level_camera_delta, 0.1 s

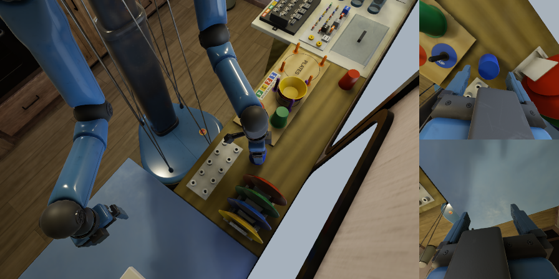R -312 728 52, 0 100 0, -75 0 -66, 94. L 149 820 322, 20 98 -2, -8 0 -100, 82. Base. Camera 1671, -3 91 40, 100 3 0

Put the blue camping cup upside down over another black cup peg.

R500500500 L504520501500501499500 B500500500
